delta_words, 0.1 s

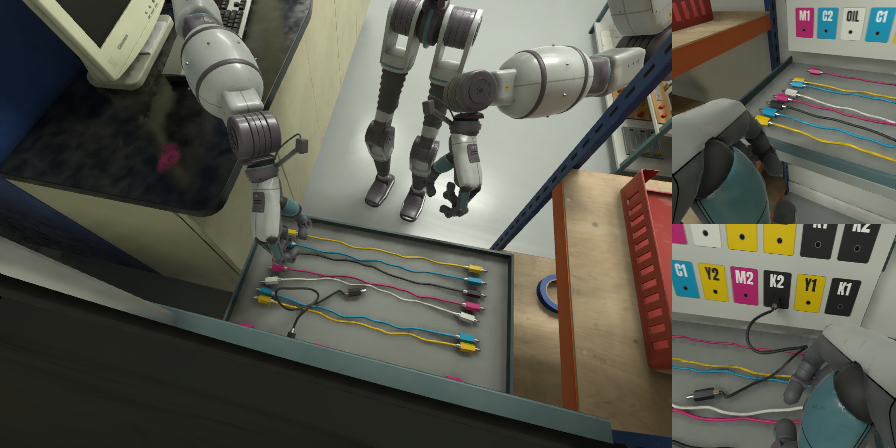R -127 659 295, 41 90 -16, -38 1 -92, 8, tips 24 38 133, 26 78 135, 8 54 93. L 189 696 412, -41 89 -21, -45 1 89, 17, tips 24 -32 133, 25 -84 135, 9 -55 93. Base. Camera 1539, -7 88 46, 100 7 0

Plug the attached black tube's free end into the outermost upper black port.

R right 27 down 12 near 7 ccw 6 tipright 2 close 3t500501500i500499500m500500501 L right 0t500500500i500500500m500500500 B500500500
